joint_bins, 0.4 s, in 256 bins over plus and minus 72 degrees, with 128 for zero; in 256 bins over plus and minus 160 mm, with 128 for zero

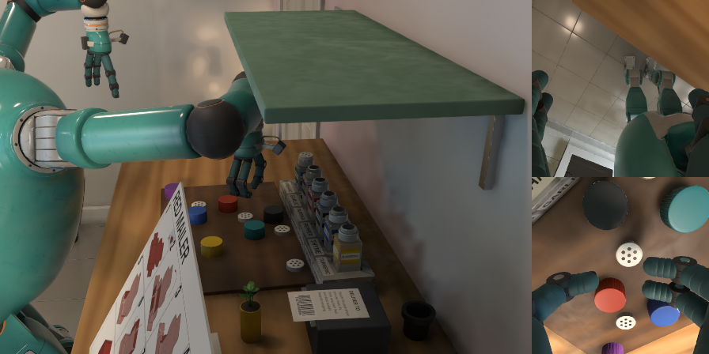R joints 97 91 -69 118 -78 88 21, 425 -313 70, -3 -1 -100, -88 -48 3, 37, tips 0 -27 130, 12 27 131, -12 26 131. L joints 132 85 -72 130 -53 97 -13, 321 196 219, 0 0 -100, 0 -100 0, 126, tips 0 75 145, 12 -74 147, -12 -74 147. Torso joints 425. Base. Camera -258 -1277 617, 55 73 -40, 80 -60 0

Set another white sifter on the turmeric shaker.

125 131 126 133 125 120 136 73 128 128 128 128 128 128 128 128 128 128 128 128 128 128 128 128 255 128 128 128 128 128 128 128 128 128 128 128 128 128
